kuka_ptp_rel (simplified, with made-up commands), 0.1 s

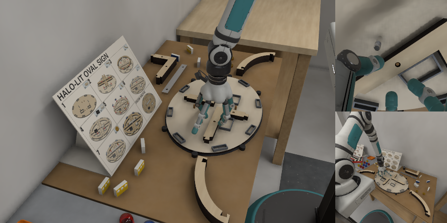R joints -12 45 118 0 17 -162, 473 106 61, -1 -2 -100, -100 9 0, 46, tips 0 -29 147, 113 -36 129, 18 27 147, -19 27 146, -113 -36 129. Torso joints 858. Base. Camera 377 1045 786, 22 -77 -60, -96 -27 -1

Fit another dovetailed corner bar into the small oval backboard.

PTP_REL {A1 0.18, A2 -3.34, A3 0.99, A4 0.29, A5 2.46, A6 -0.43}
GRIP(53.0)
SET_middle({middle_x -0.7, middle_y -1.6, middle_z -0.5})
